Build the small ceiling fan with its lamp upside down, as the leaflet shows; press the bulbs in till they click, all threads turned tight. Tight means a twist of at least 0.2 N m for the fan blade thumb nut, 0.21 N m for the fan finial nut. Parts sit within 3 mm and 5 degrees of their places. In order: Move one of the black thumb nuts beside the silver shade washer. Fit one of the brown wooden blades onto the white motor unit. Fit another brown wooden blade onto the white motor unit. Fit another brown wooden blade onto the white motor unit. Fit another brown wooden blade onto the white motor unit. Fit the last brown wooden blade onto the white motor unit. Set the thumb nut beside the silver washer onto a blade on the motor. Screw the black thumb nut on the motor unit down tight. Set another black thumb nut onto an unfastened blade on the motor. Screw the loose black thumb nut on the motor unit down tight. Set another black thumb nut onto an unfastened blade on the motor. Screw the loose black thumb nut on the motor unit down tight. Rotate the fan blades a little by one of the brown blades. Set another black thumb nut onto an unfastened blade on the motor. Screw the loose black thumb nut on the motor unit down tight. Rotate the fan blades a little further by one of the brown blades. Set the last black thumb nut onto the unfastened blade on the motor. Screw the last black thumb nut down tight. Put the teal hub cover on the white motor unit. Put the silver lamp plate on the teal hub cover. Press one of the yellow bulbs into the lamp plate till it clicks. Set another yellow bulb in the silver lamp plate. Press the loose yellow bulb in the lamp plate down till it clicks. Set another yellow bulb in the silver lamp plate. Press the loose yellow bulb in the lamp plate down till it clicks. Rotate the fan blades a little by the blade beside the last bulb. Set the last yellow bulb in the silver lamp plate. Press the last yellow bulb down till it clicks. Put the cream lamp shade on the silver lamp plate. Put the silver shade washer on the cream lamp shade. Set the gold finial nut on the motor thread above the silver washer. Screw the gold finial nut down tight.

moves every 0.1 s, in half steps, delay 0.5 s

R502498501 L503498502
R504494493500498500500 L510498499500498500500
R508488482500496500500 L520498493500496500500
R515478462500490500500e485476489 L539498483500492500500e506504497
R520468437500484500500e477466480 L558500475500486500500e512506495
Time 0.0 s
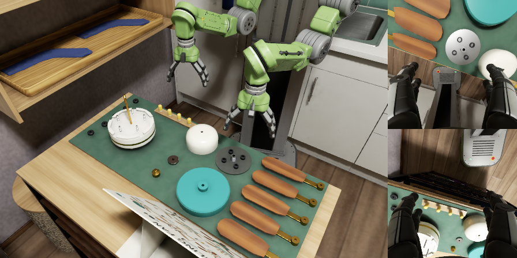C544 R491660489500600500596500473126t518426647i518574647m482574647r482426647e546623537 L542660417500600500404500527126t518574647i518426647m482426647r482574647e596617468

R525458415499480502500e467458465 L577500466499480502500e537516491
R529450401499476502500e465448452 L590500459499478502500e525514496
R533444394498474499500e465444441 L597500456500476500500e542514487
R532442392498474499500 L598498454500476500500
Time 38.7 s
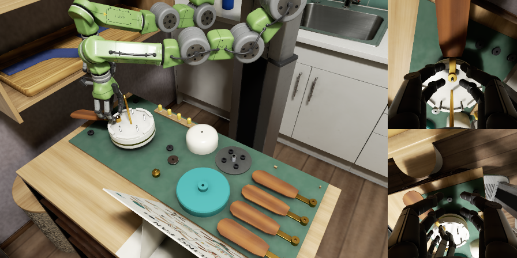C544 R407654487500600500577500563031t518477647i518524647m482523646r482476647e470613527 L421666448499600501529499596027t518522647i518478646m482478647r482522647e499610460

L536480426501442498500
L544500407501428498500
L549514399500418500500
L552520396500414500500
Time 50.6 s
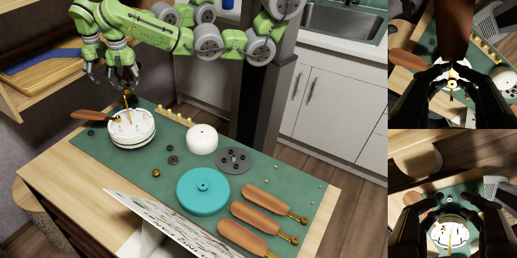C544 R407654488500600500577500563031t518477647i518524647m482523646r482476647e470613527 L437647460500600502600500502000t519507646i518491647m482484646r482516646e510611466

L504502498
Lt500499501m500498503r500501503
Lm500502501r500497501
Lm500504500r500496500
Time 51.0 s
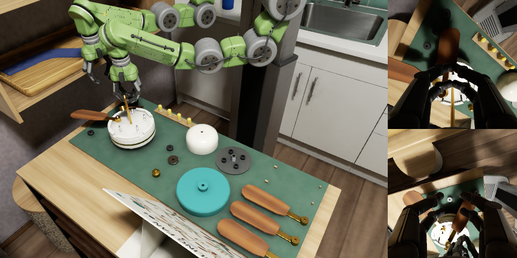C544 R407654487500600500577500563031t518477647i518524647m482523646r482476647e470613527 L437662461500600503600500501000t519504645i518494646m482495642r482506642e511623466

Lm500504500r500496500
Lt500495498i500508497m500504498r500496498
Lr500496498
Lm500503498
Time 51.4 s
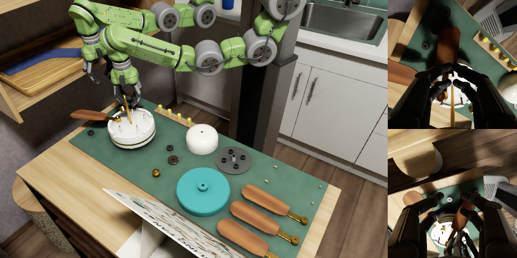C544 R407654487500600500577500563031t518477647i518524647m482523646r482476647e470613527 L437663461500600503600500501000t518506647i518492648m482491646r482509646e511624466

Li500508497m500504498r500496498
hold
Lr500496498
hold
Lt500496497
Li500507496
hold
L503494499t500496498i500506497
L503488499
L503476499t500497498
L504464500
L504448500t500499499i500504498m500502499r500498499
L503430499t500507500i500495499m500495500r500505500
L504418498t500515500i500485500m500487500r500513500
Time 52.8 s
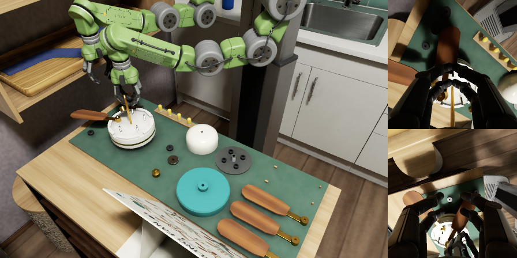C544 R407654487500600500577500563031t518477647i518524647m482523646r482476647e470613527 L437663461500600503600500501000t519506646i518493647m482493646r482506646e511624466

L506414494t500516500i500483500m500485500r500515500
L511422481m500489501
L517440462i500494500
R505498496500502500500 L526464439t500501500
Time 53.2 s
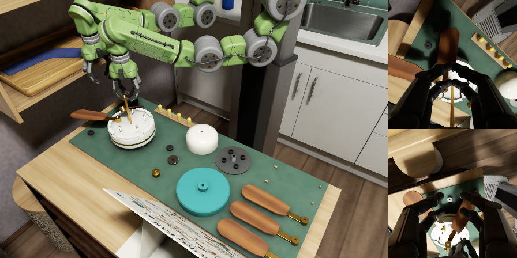C544 R407654487500600500577500563031t518477647i518524647m482523646r482476647e470613527 L437656461500600503600500501000t519506646i518494647m482493646r482506646e510619466

R508498493499504497500 L534486413
R512498486498510492500 L541502399t500499500
R517498478495516485500e486484492 L544510394
R523498472492520482500 L549514394i500501500
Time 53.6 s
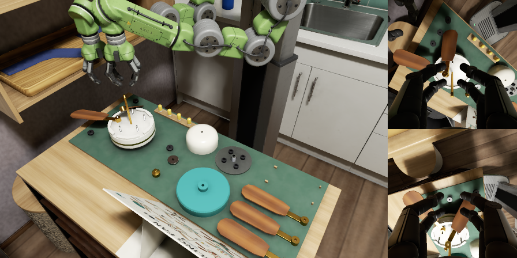C544 R407654488500600500577500563031t518477647i518524647m482523646r482476647e470613527 L438639459500600503600500501027t519522646i518479647m482480646r482519646e510604465

R526498467491522479500 L554516397
R527500465490524478500 L558516399
R530500464487526479500 L562514400498498499500
R530502464484526479500 L566516404498494499500
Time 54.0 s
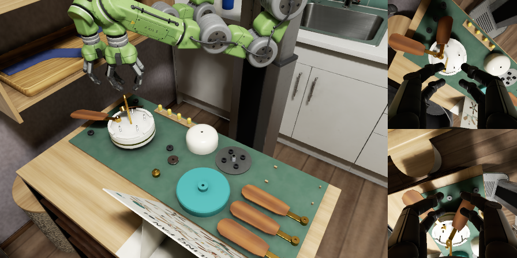C544 R408654486503600499580499560031t518477647i518524647m482523646r482476647e469612527 L444635442500600504600500501030t519523646i518477647m482478647r482522646e515599458

R530502464484524479500 L569520408498490499500e531510467
R530506464483522481500e494520499 L573524413498486499500e532512468
R529510466482522483500e507514508 L577526417498482499500e533518471
R529512466480524482500e508506507 L581528419498478499500e532524472
